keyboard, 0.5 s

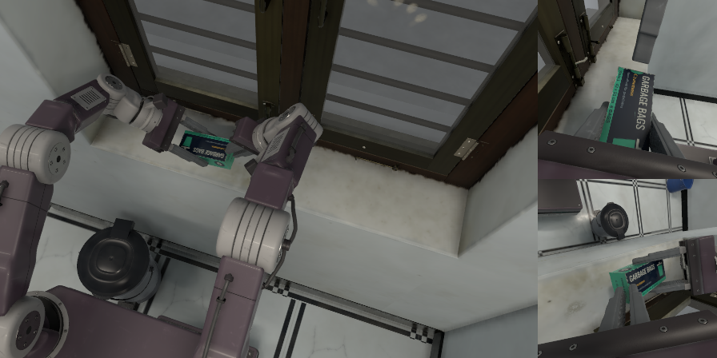R -76 927 487, -50 83 26, -81 -55 20, 9. L -147 985 517, 75 64 -18, -31 10 -94, 56. Camera 1073, 0 91 41, 100 0 0

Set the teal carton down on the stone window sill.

R> d8 r6 s3 L> x6
